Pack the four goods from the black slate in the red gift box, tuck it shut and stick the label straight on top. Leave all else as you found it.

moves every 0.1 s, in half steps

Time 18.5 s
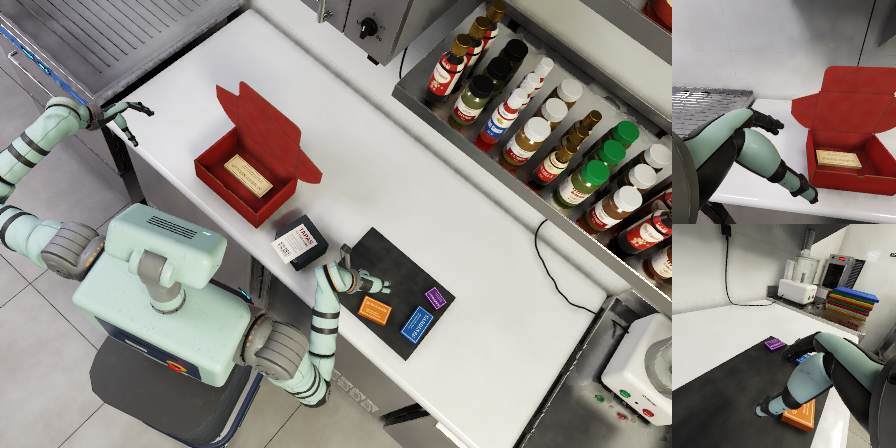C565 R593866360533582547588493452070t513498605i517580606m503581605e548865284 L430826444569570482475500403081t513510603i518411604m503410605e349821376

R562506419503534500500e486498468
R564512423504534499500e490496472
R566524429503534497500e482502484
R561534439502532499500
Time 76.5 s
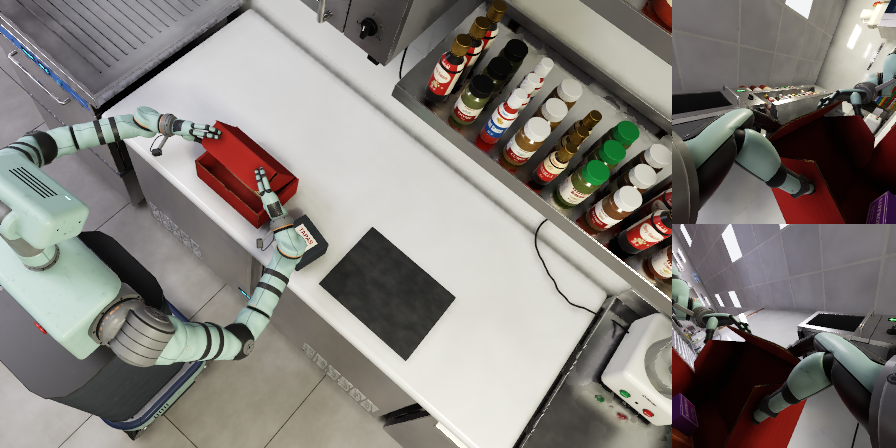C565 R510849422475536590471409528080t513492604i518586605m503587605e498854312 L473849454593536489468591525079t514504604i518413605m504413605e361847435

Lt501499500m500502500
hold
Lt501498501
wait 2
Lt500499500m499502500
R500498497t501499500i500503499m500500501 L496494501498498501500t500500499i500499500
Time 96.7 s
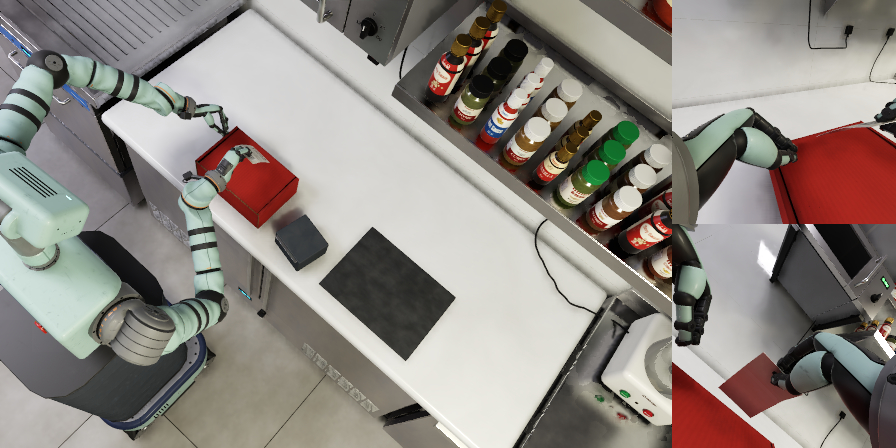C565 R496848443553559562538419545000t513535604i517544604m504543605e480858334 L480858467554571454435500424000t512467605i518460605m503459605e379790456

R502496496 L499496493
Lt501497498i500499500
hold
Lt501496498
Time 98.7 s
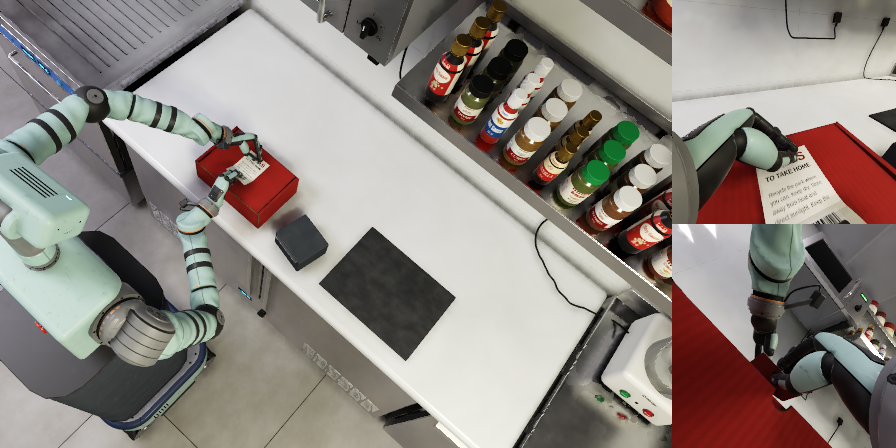C565 R490869436557545569524411538000t513535604i517544604m504543605e478862325 L506869452554570454435500424000t512467604i518460605m504459604e401807446

L497508497m500501500
hold
Lt500496499
hold
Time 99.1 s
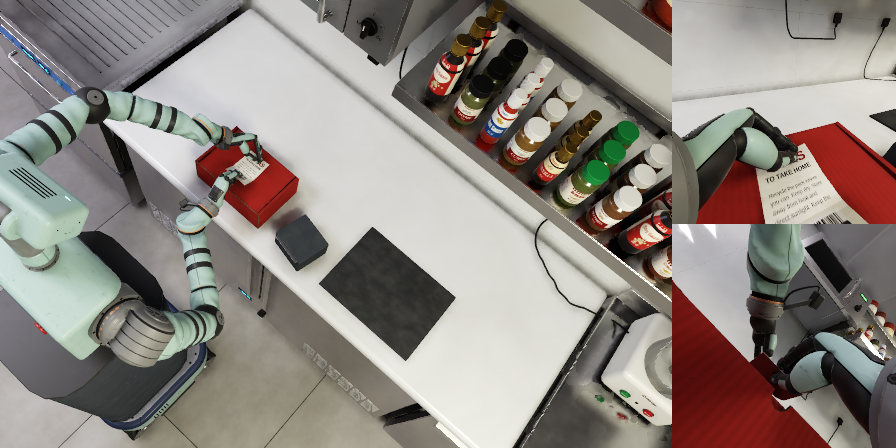C565 R490869436557545569524411538000t513535604i517544604m504543605e478862325 L506870452554570454435500424000t512467604i518460605m504460604e401808446

hold
hold
hold
R500498500
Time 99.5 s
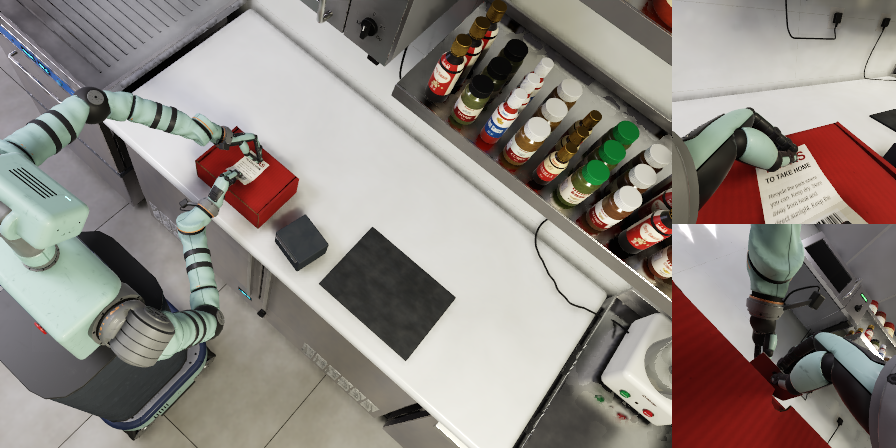C565 R490869436557545569524411538000t513535604i517544604m504543605e478862325 L506870452554570454435500424000t512467604i518460605m504460604e401808446

hold
hold
Rt501506498i500497499
Rt500502500i500499500m500499500
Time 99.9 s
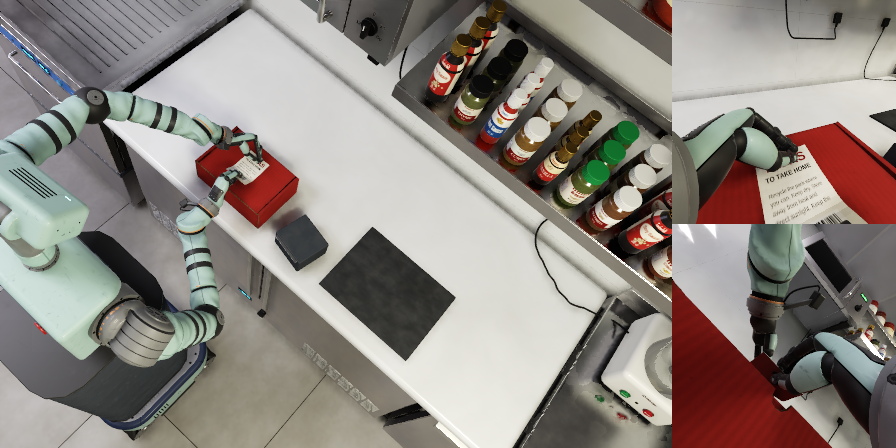C565 R490869436557545569524411538000t513534604i518544605m504543605e478862325 L506870452554570454435500424000t512467604i518460605m504460604e401808446

Rt500499500i500501500m500501500
Rt500498500i500501500m500502500 Lt501496499
Rt500498500i500502500m500502500 Li499500500
Rt500497500i500503500m500503500
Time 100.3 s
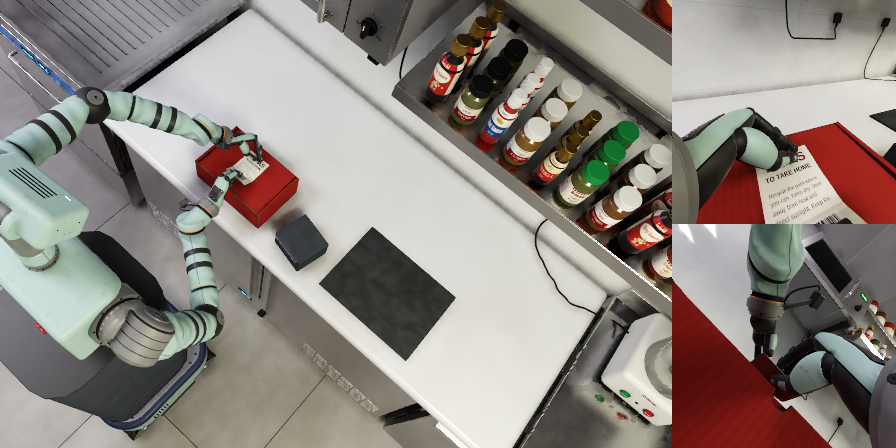C565 R490869436557545569524411538000t512533604i518546605m503545605e478862325 L506870452554570454435500424000t512467604i518460605m504460604e401808446

Rt500492500i500507500m500508500
Rt500488500i500508500m500510500
Rt500488500i500507500
Rt500490500
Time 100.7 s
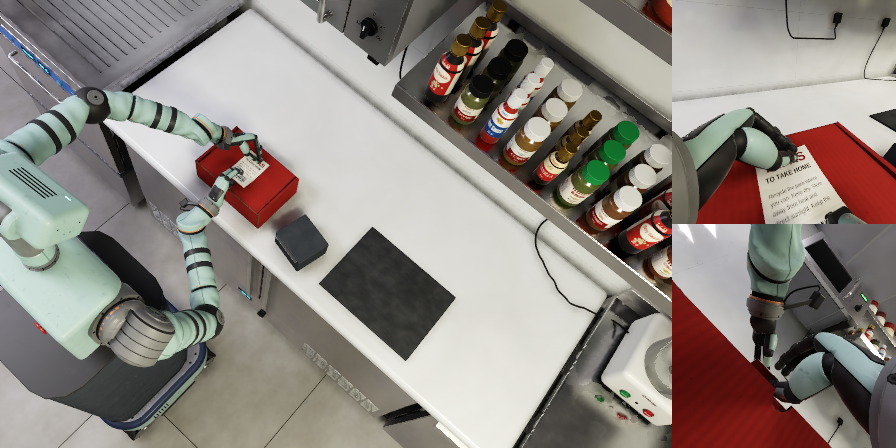C565 R490869437557545569524411538018t513524604i518554605m503555605e478862325 L506870452554570454435500424000t512467604i518459605m504460604e401808446

R500496500497502503500i500502501 Li501500500
R501492502485502510500t500493501
R503490503476502518500
R504490505472502523500
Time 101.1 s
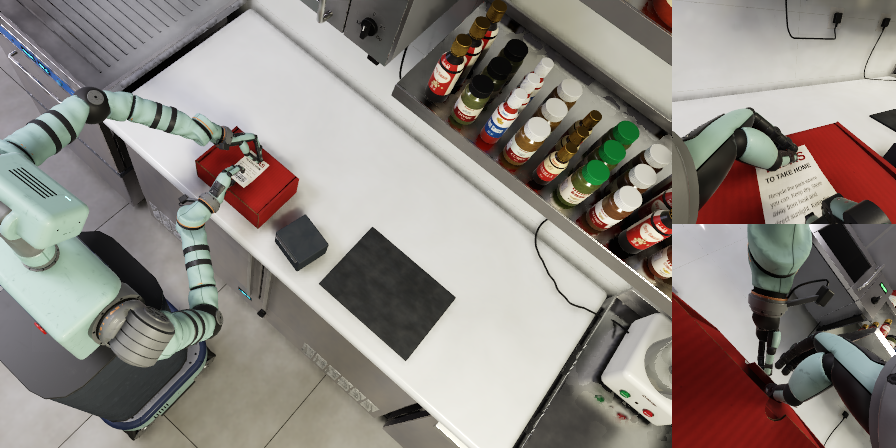C565 R491868437553559561533419549023t513519604i518555606m503556605e477862325 L506870452554570454435500424000t512467604i519459605m504460604e401808446

R505490506472502523500
R506492508471502522500t499498501e499490524
R506492508470502523500t499500501 L497506497
R505496506470502523500t499502501e503486531
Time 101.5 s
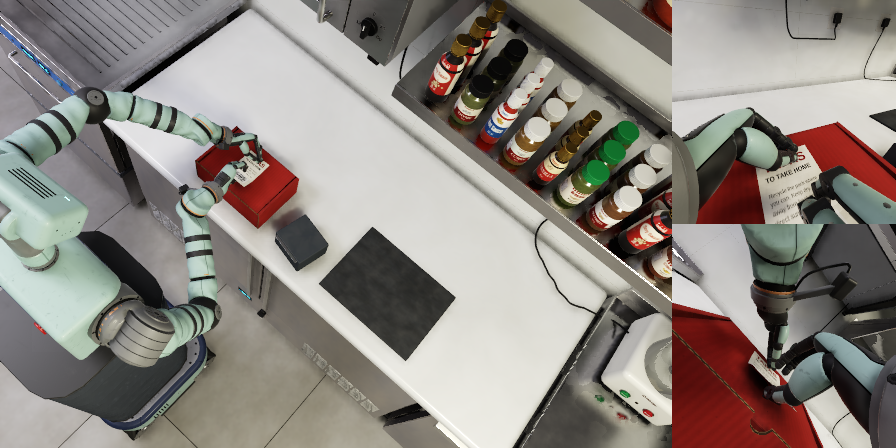C565 R492868438541579545547439564026t513516605i518555606m503556605e476861330 L506870452554570454435500424000t512467604i519459605m504460604e401808446

R503500503474502522500t499504500e514482530
R499498498485500513500t500505500
R498496494495500504500t500505499
R494498490t500504499
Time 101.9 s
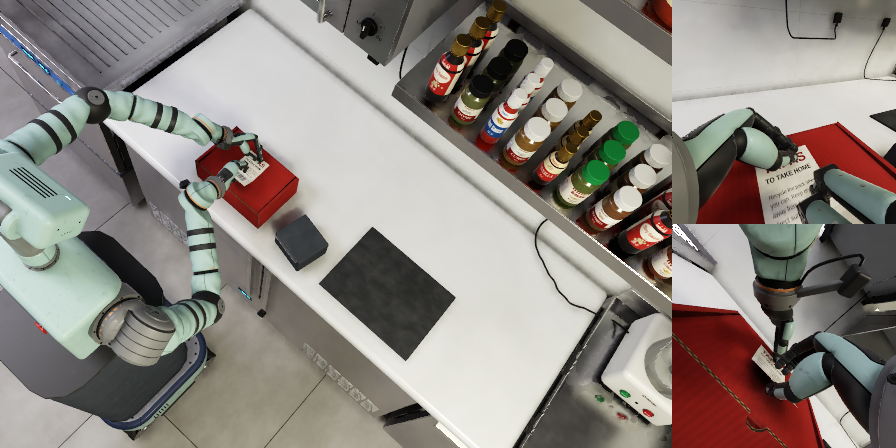C565 R492868438535586537551449569020t513522605i518555606m503556605e478859333 L506870452554570454435500424000t512467604i519459605m504461603e401808446

R491498489 Li499500500
hold
hold
Li500501499
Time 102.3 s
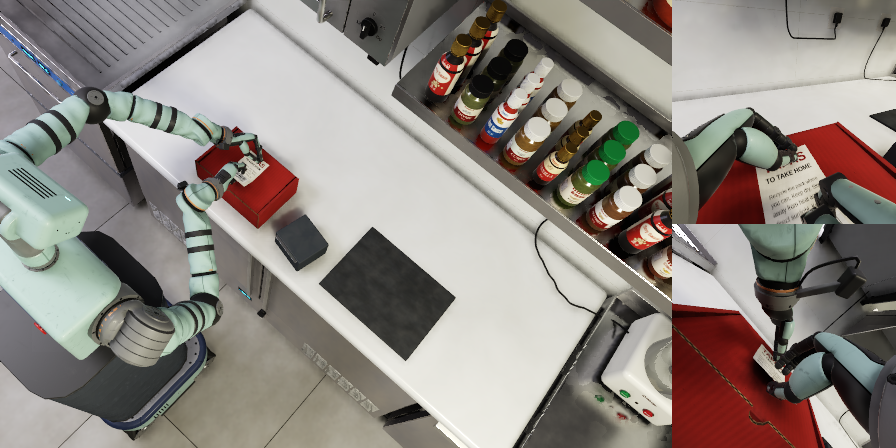C565 R490868437535586537551449569019t512523604i518555606m503556605e477859332 L506870452554570454435500424000t512466604i518458605m504461604e401808446

Lt500496499i500502499
R499496496 L495506494
R490488482e511500491 L487508485
R489482468e520500480 L482508479
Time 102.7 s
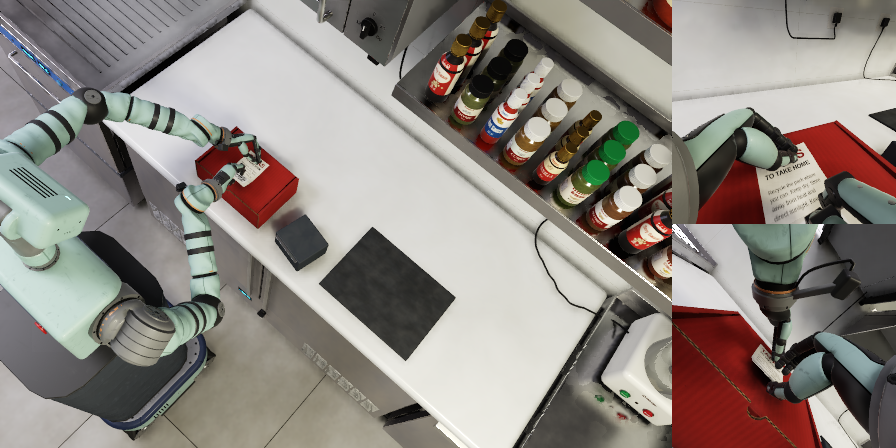C565 R489867434535586537551449569019t512523604i518555606m503556605e478860331 L505870451554570454435500424000t512467604i518460605m504461604e399810446

R511478457e518506469 L478508474
R539474449e519508458 L477508472
R560472444502500499500e533502452 L478508471i500499500
R573474444505500496500e545496444 L477508470
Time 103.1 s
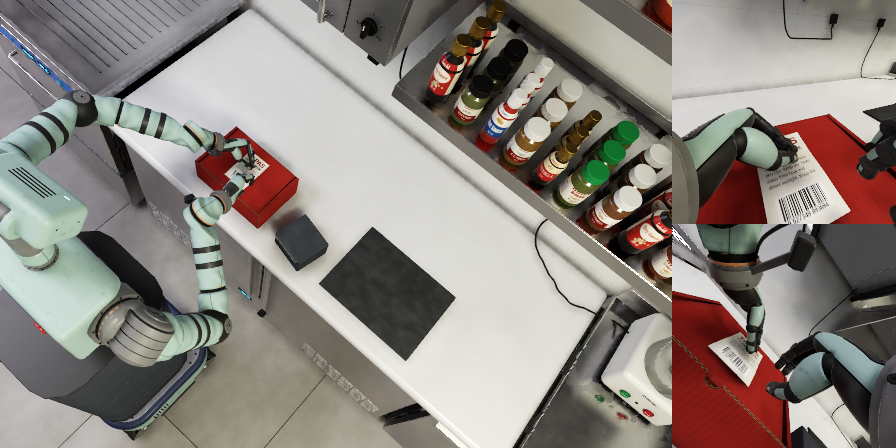C565 R499861423535585538551448569019t512523604i518555606m503556605e483861322 L500870446554570454435500424000t512467604i518460605m504460604e392816448

R578474447508500494500e549490443 L477510470
R581474450508502491500e551484442 L477510470
R579474454509502489500e551478442 L476510471t501496498
R577476459512500490500 L476508471
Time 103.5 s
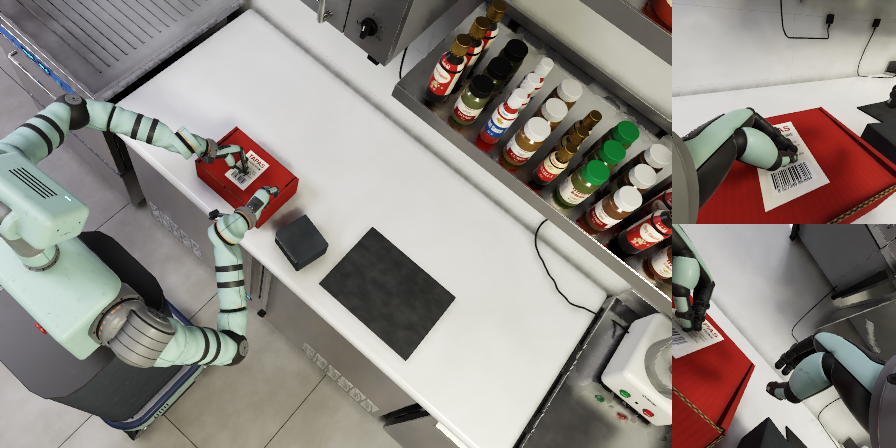C565 R517856413541580544547440565019t512523604i518555606m503556605e494857309 L496870440554571454435500424000t512467604i518460605m504460604e386821448

R570478462512500490500 L478506471
R560482468509500492500 L478506474
R545486476508500494500 L482506479t500496499i501499500
R533488483506500495500 L488506486
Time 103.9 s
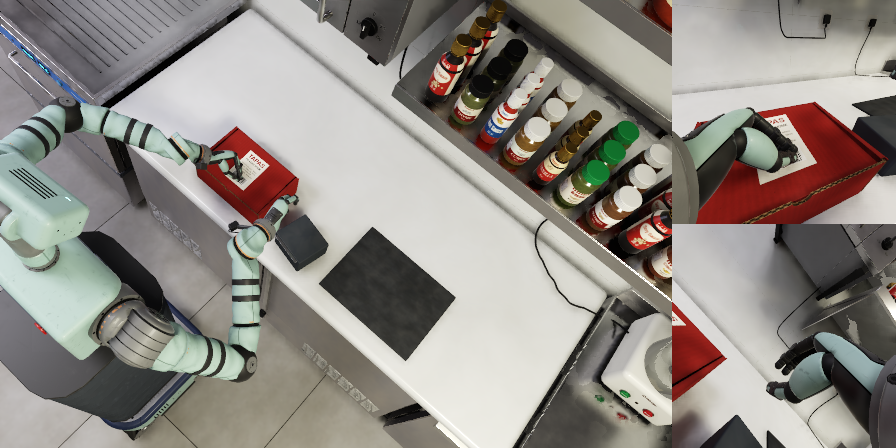C565 R529852406545574550543433560019t512523604i518555606m503556605e500853299 L492870436554570454435500424000t512467604i518460605m504461604e382824448

R516492492 L504506505
L517504520
R499498498 L523502530
L527502535
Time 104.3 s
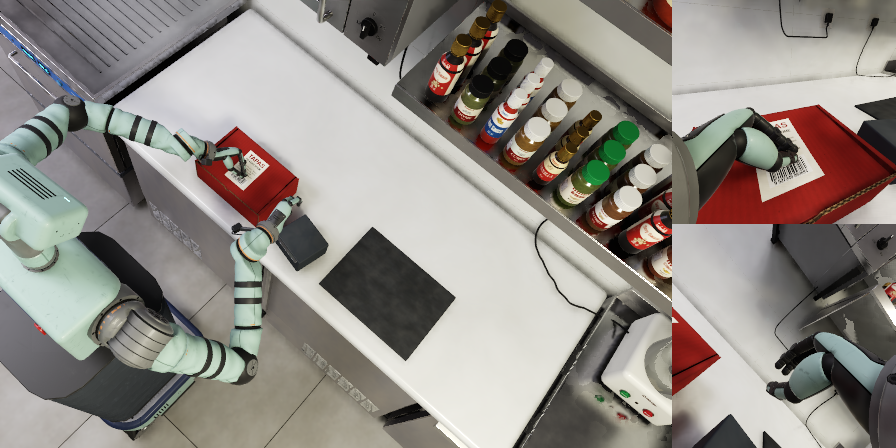C565 R531852405545574550543432560019t512523604i518555606m503556605e501852297 L496871440554570454435500424000t512468604i518460605m504464602e385822448

L527502535
L527500535t500496498
L527500535m499495503
L528500534
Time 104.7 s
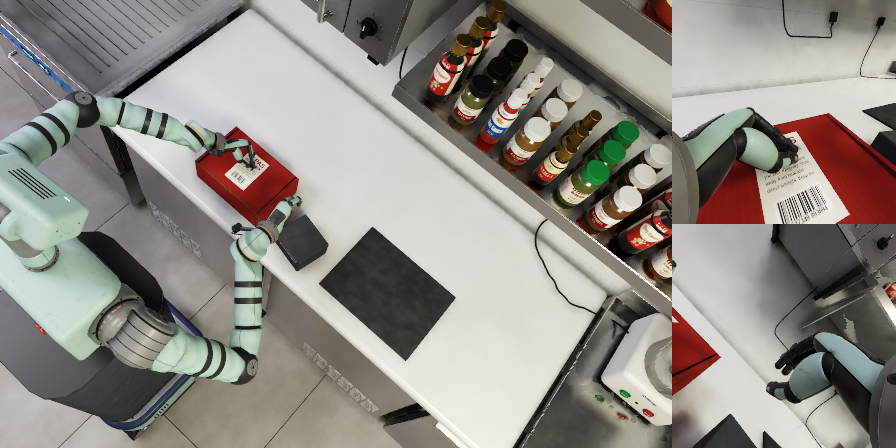C565 R531852406546574550543433560019t512523604i518555606m503556605e501852297 L502870448554570453435499424000t512468604i518461605m504465601e393816447

L526502531
L519500526e545460488
L510500518
hold
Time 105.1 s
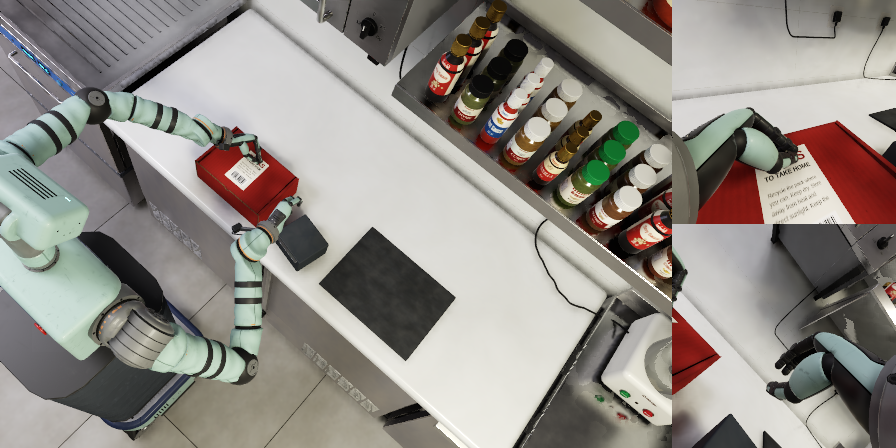C565 R531852406545574550543433560019t512523604i518555606m503556605e501852297 L506870452554570454435500424000t512468604i518461605m504464601e402808445

Li500499500
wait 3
R498498501
hold
hold
Rt500499500i500501500 L497498500
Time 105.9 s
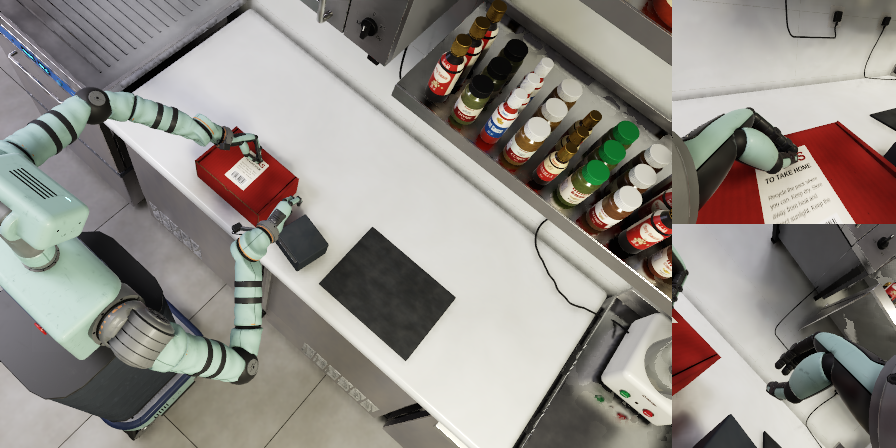C565 R531852406545574550543433560019t512523604i518555606m503556605e501852297 L506870452554570454435500424000t512468604i518461604m504464602e402807445

Rt500494500i500507500m500506500 L493484501t500501500i501494501m499490504
Rt500488500i500512500m500512500 L490464503t499516502i502479504m499476506
Rt500484500i500516500m500516500 L478448505t500532501i502463503m500463502
Rt500482500i500518500m500518500 L462442508t500533500i502462500m501465499
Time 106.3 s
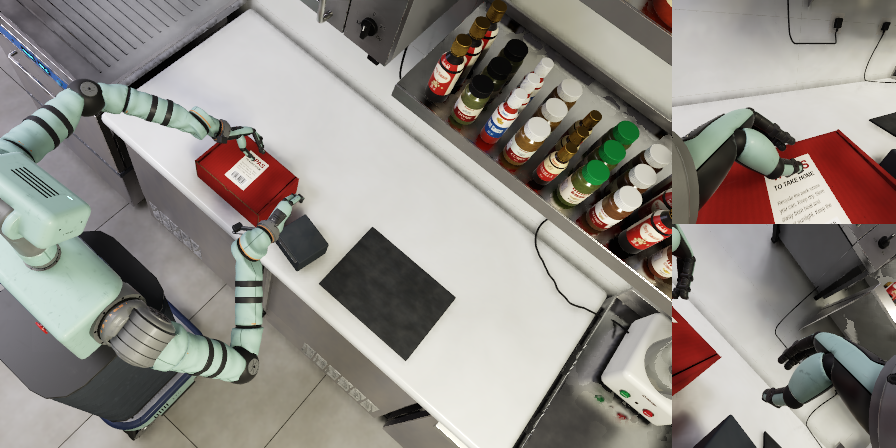C565 R531852406545574550543433560045t512511604i518569606m503569605e501853297 L503862454554571454435500424039t512487606i520438609m503435608e398804448

Rt500485500i500515500m500514500 L440450516i499473498
Rm500509500 L421462521i498486497
L411472525t501503500i498493498
L408480527i499496498
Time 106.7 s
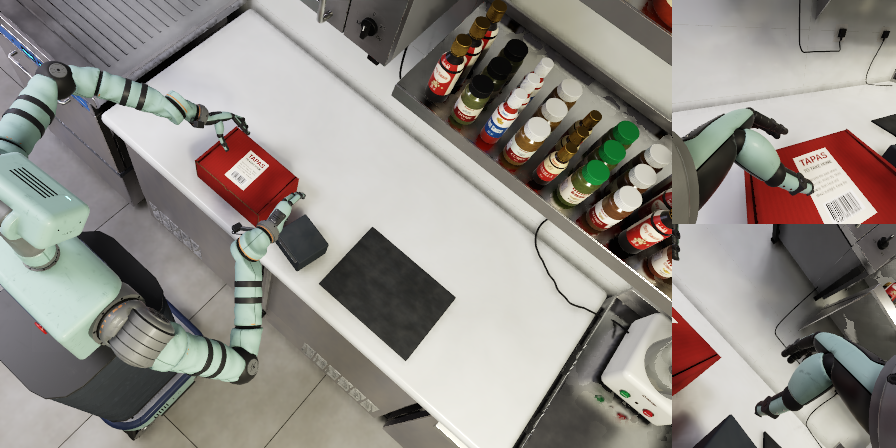C565 R531852406545574550543433560069t512498604i518581606m503580606e501852297 L487855460554571455436500423070t512503604i518422607m504419605e381798455

L410484526i500496498
R499498498 L413484524t500499500i500497498
L422484519i500497498e453442503
L433486517i500497498
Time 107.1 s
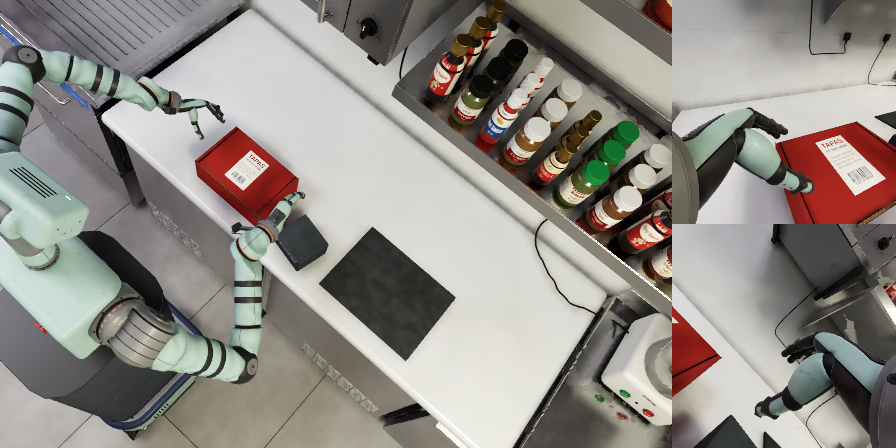C565 R531852406545574550543433560070t512498604i518581606m503580605e501852297 L469851466554571454435500424069t513502605i518423607m504419605e366789457

L448490512i500497498
L461492509i500497498
L478494502i500497498
L492496496i500496498
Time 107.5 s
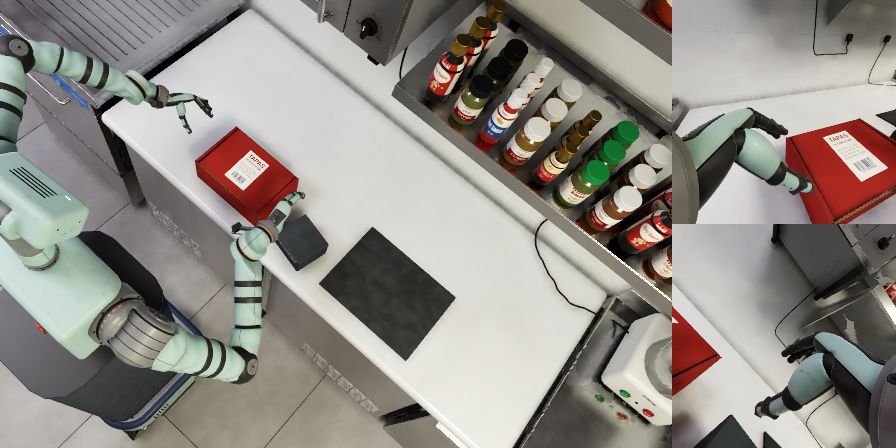C565 R531852406545574550543433560070t512498604i518581606m503580605e501852297 L462850468554570454435500424069t513502605i518423608m504419605e363780456

Li500496498
Li500496498
Li500496498
Li500496498
Li500496498
R499496496 Li500497498
Li501497498
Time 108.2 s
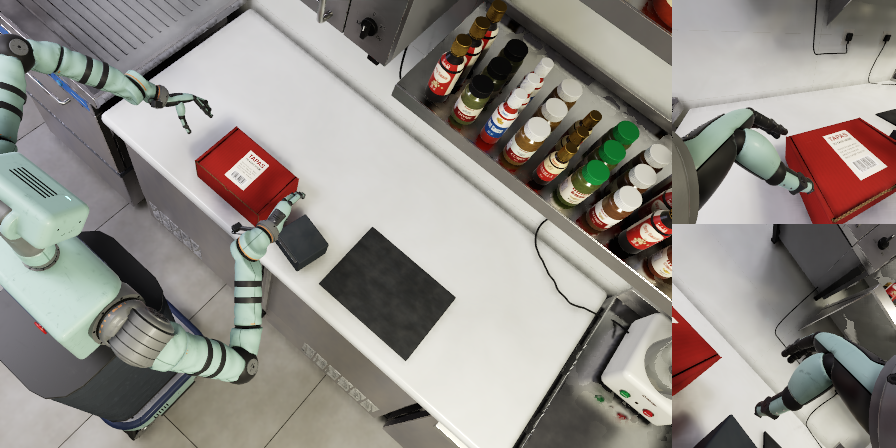C565 R531852406545574550543433560070t512498604i518581606m503580605e501852297 L462850468554571454435500424069t513502605i517423607m504419605e363780456

Li501497498
Li500496498
Li500496498
Li500496498
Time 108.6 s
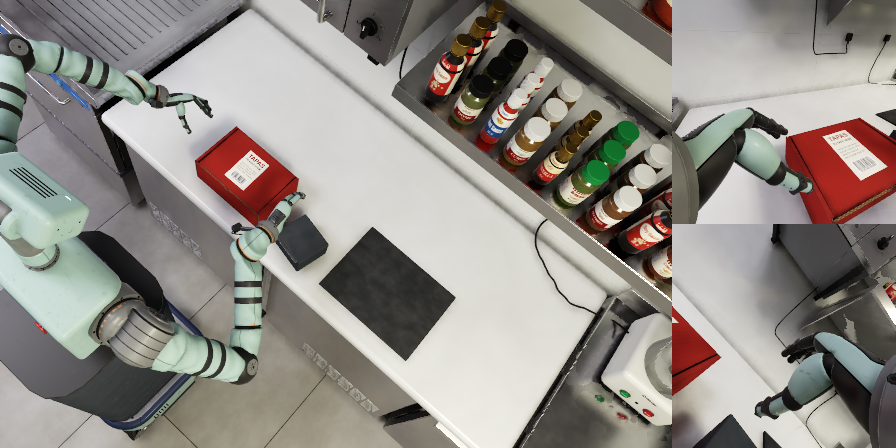C565 R531852406545574550543433560070t512498604i518581606m503580605e501852297 L462850468554571454435500424069t513502605i517423607m504419605e363780456

Li500496498
Li500497498
Li500497498
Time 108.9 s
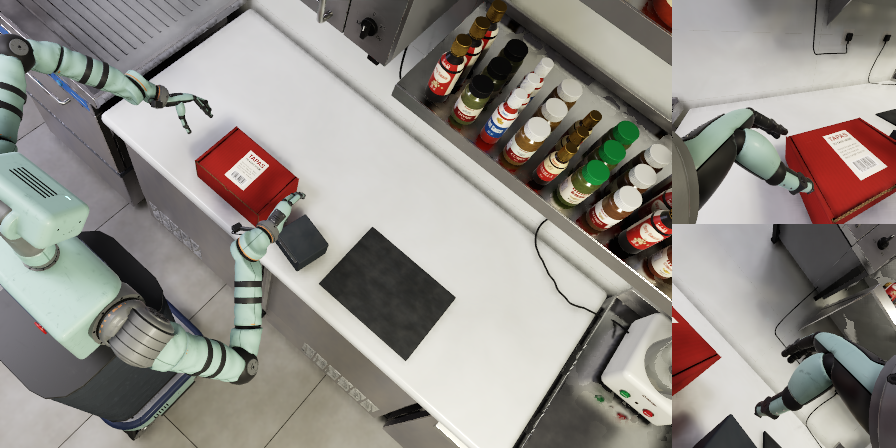C565 R531852406545574550543433560070t512498604i518581606m503580605e501852297 L462850468554571454435500424069t513502605i517423607m504419605e363780456

Li500497498
Li500496498
Li501496498
Li501496498
Li501496498
Li500496498
Li500496498
Li500497498
Li500497498
Li500497498
Li500496498
Li500496498
Li500496498
Li500496498
Li500496498
Li500497498
Li501497498
Li501497498
Li500496498
Li500496498
Li500496498
Li500496498
Li500496498
Li500497498
Li500497498
Li501497498
done
